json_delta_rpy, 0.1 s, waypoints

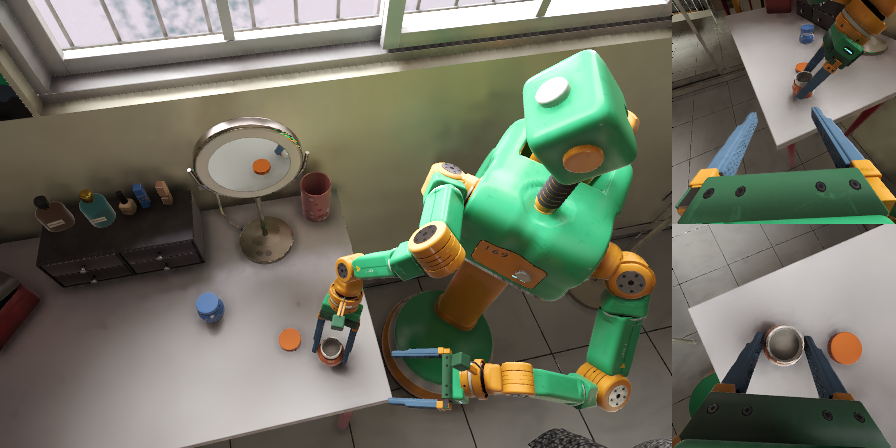R 417 -226 25, 50 12 -86, 24 -97 1, 58. L 403 -77 94, 36 -78 -51, -91 -42 1, 80. Camera 652 -88 987, -46 -27 -85, -55 84 3

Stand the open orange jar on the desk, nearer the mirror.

{"right": {"position": {"x": 0.0, "y": -0.1, "z": -0.2}, "rotation": {"roll": -0.1, "pitch": -0.2, "yaw": 0.0}, "grip": 0.56}, "left": {"position": {"x": 0.1, "y": -0.6, "z": 0.0}, "rotation": {"roll": -0.4, "pitch": -0.3, "yaw": -0.4}}}
